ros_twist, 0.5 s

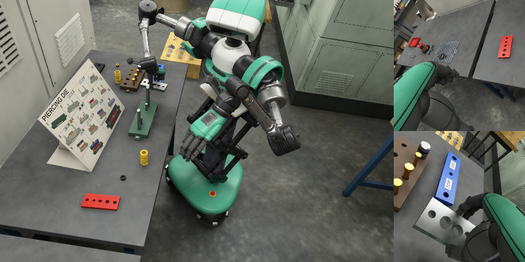R 267 -279 949, -1 0 -100, -81 -59 1, 49, tips 15 19 124, 24 83 125, 7 83 125, -10 43 56, -22 41 51. L 499 338 1190, 0 0 -100, -100 0 0, 96, tips 15 12 123, 21 -106 124, 4 -106 125, -13 -107 122, -28 -104 102. Base. Camera 930 758 1849, -50 -50 -70, -78 62 11

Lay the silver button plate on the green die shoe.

right_twist: {linear: {x: 0.068, y: 0.059, z: 0.162}, angular: {x: 0.00, y: 0.00, z: -0.67}}
right_gripper: {position: 0.035}
right_thumb: {thumb_x: 0.000, thumb_y: 0.000, thumb_z: 0.000}
right_index: {index_x: 0.000, index_y: 0.000, index_z: 0.000}
right_middle: {middle_x: 0.000, middle_y: 0.000, middle_z: 0.000}
right_ring: {ring_x: 0.000, ring_y: 0.000, ring_z: 0.000}
right_little: {little_x: 0.000, little_y: 0.000, little_z: 0.000}
left_twist: {linear: {x: 0.000, y: 0.000, z: 0.000}, angular: {x: 0.00, y: 0.00, z: 0.00}}
left_gripper: {position: 0.096}
left_thumb: {thumb_x: 0.000, thumb_y: 0.000, thumb_z: 0.000}
left_index: {index_x: 0.000, index_y: 0.000, index_z: 0.000}
left_middle: {middle_x: 0.000, middle_y: 0.000, middle_z: 0.000}
left_ring: {ring_x: 0.000, ring_y: 0.000, ring_z: 0.000}
left_little: {little_x: 0.000, little_y: 0.000, little_z: 0.000}
cmd_vel: {linear: {x: 0.000, y: 0.000}, angular: {z: 0.000}}
